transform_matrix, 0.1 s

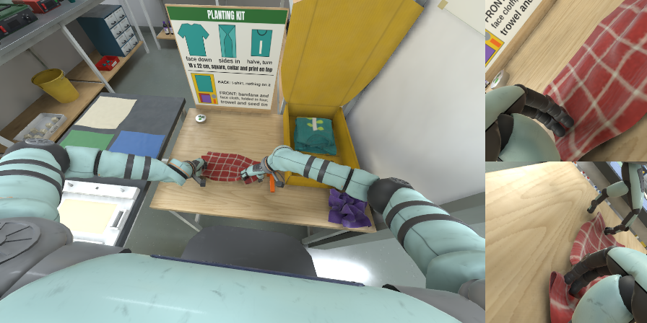R 400 5 793, 0 0 -100, 4 100 0, 50, tips 13 11 105, 17 75 103, 4 73 104. L 406 228 796, -1 0 -100, -100 9 1, 44, tips 13 -11 104, 18 -68 105, 3 -68 106. Base. Head 7 55. Camera 89 9 1442, 52 7 -85, 12 -99 -1
right matrix: -0.999 0.039 0.002 0.400 0.039 0.999 -0.005 0.005 -0.003 -0.004 -1.000 0.793; gripper: 0.050; thumb: 0.013 0.011 0.105; index: 0.017 0.075 0.103; middle: 0.004 0.073 0.104
left matrix: -0.088 -0.996 -0.007 0.406 -0.996 0.088 0.002 0.228 -0.001 0.008 -1.000 0.796; gripper: 0.044; thumb: 0.013 -0.011 0.104; index: 0.018 -0.068 0.105; middle: 0.003 -0.068 0.106
base: 0.000 0.000 0.000
head: 0.116 0.968

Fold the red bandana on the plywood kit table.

right matrix: -0.999 0.039 0.001 0.399 0.039 0.999 -0.006 0.000 -0.002 -0.006 -1.000 0.793; gripper: 0.048; index: 0.017 0.072 0.105; middle: 0.004 0.071 0.105
left matrix: -0.088 -0.996 -0.008 0.403 -0.996 0.088 0.002 0.228 -0.001 0.008 -1.000 0.797; thumb: 0.012 -0.010 0.104
